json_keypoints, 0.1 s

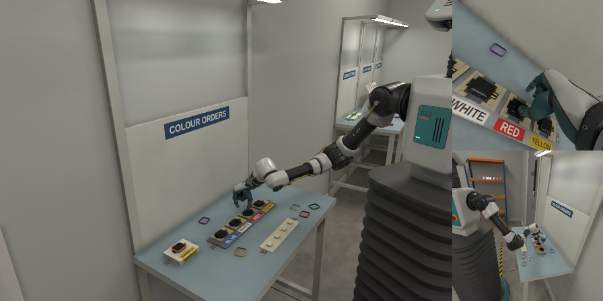R 378 -538 41, 0 0 -100, 50 -87 0, 23, tips 15 20 124, 15 73 126, 7 43 74, -10 40 66, -21 39 59. Base. Camera 887 488 694, -37 -87 -33, -91 41 -4
{"arm": {"points": [378.5, -538.2, 161.4, 367.2, -519.5, 41.4, 388.8, -556.7, 41.3], "thumb": [14.9, 20.2, 124.3], "index": [14.6, 73.2, 125.7], "middle": [6.7, 43.3, 73.9], "ring": [-10.1, 40.2, 65.8], "little": [-21.1, 39.2, 59.4]}, "base": [0.0, 0.0, 0.000]}

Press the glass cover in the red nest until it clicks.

{"arm": {"points": [376.8, -537.7, 154.7, 365.6, -519.1, 34.8, 387.2, -556.4, 34.7], "thumb": [15.3, 20.5, 124.3], "index": [14.6, 72.9, 125.7], "middle": [6.6, 43.4, 74.1], "ring": [-10.1, 40.3, 65.7], "little": [-21.5, 39.3, 58.8]}}
